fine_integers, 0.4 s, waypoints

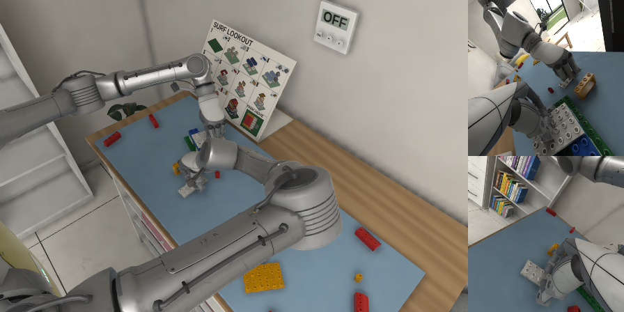R 548 38 823, 0 0 -100, 10 100 0, 5, tips 17 35 122, 18 66 124, 7 47 78, -11 43 69. L 699 104 866, 1 0 -100, 38 92 0, 0, tips 19 -47 119, 21 -56 120, 7 -49 68, -11 -47 60. Base. Camera 182 -453 1585, 51 46 -73, 66 -75 0
54825,3840,82333,1514,31330,-38,520,1712,3502,12214,1835,6577,12377,724,4707,7769,-1058,4335,6909,69866,10406,86558,6111,30702,-15,0,1929,-4654,11899,2091,-5635,12017,676,-4911,6789,-1111,-4659,6032,0,0,0

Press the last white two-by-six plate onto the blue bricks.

55087,3881,82153,1517,31352,-39,0,1712,4002,12114,1935,6077,12177,725,4705,7325,-1057,4335,6458,69935,10587,87797,6201,30812,17,0,1725,-3843,12220,1876,-6240,12341,676,-4711,7589,-1110,-4334,7075,1,-10,-4
